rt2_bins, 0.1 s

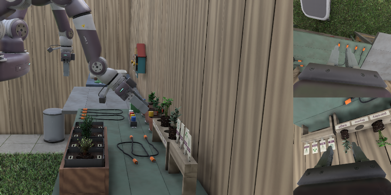R 619 -252 234, 76 -9 -65, 12 99 1, 60. L 272 452 263, 0 0 -100, 0 100 0, 24. Base. Camera 454 -1405 495, 15 97 -19, 99 -14 4

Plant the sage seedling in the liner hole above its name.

0 144 128 120 128 128 128 93 128 128 128 128 128 128 191 128 128 128
